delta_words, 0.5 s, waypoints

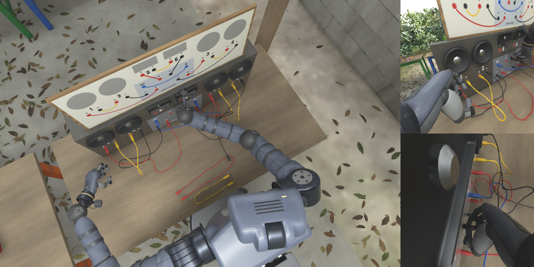R -109 1219 488, -61 73 29, 79 54 30, 0, tips 14 38 105, 18 58 108, 6 45 63, -10 43 56, -22 41 51. L -421 1149 154, 43 81 40, 26 31 -91, 12, tips 17 -28 106, 17 -66 108, 7 -44 74, -10 -40 66, -21 -39 60. Base. Camera 1355, 0 96 29, 100 0 0

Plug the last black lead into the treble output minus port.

R right 2 near 3 ccw 2 open 13t504488504i498508500m500499510r500497510l501498507 L left 1 down 1 away 2 tipaway 0 close 1t500500500i500500500m500500500r500500500l501500500 B500500500
